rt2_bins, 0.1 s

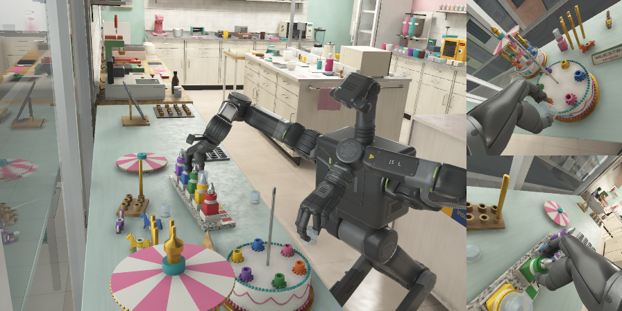R 433 -398 109, 0 1 -100, 11 -99 -1, 31, tips 15 24 124, 24 69 125, 7 70 125, -10 43 56, -22 42 50. L 437 188 164, 0 1 -100, -100 -6 0, 26, tips 15 -26 124, 23 -67 125, 6 -68 125, -10 -43 56, -22 -41 51. Base. Camera 1181 862 724, -55 -76 -35, -82 57 5

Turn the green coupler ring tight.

0 129 128 128 128 128 119 208 126 121 130 129 132 130 129 131 130 128 128 128 128 128 128 129 128 128 128 128 128 226 128 128 128 128 128 128 128 128 128 128 128 128 128 128 128 128 128 128
